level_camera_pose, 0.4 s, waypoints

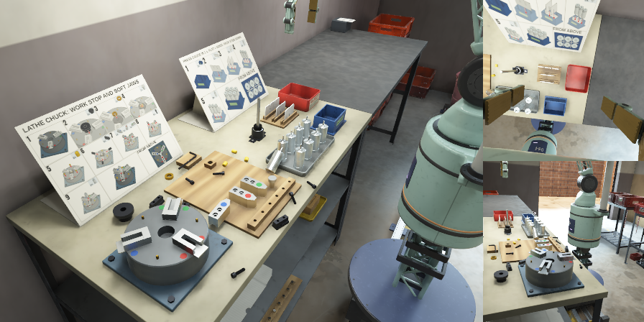R 225 354 1352, 0 100 0, 56 0 83, 176. Base. Camera 701, 0 58 81, 100 -1 0
R556588588500600500556500583176 B500500500

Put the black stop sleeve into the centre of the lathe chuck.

R556602588500600500556500583176
